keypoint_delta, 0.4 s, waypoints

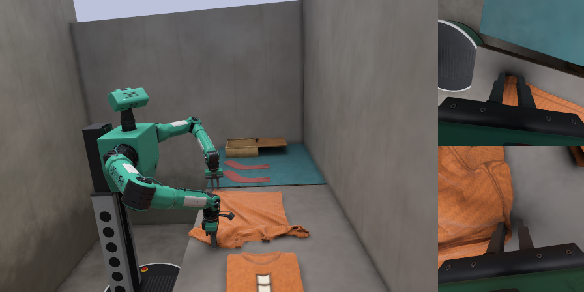R -87 818 1244, 0 100 0, -10 0 -99, 22. L -88 816 1861, 1 100 1, 100 -1 3, 22. Base. Camera 840, -2 28 96, 100 8 0

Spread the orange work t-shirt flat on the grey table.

R502456501501501509499501489 L502457499512500499487500499 B500500500
